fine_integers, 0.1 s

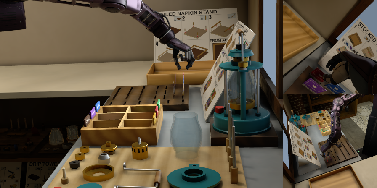R 651 -247 923, 2 -2 -100, 80 -60 3, 19, tips 13 23 105, 20 55 105, 5 55 105, -9 34 56, -18 33 50. Base. Camera -390 -1686 1263, 49 84 -24, 85 -52 -6
65137,-24681,92301,27893,13900,198,1877,1315,2329,10478,1990,5473,10526,543,5458,10516,-851,3397,5554,-1825,3253,5044,0,0,0

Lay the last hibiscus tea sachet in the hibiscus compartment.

65178,-24617,91362,27608,13910,392,1690,1264,2633,10478,1989,5226,10525,542,5215,10519,-853,3381,5502,-1805,3246,5046,5,2,1
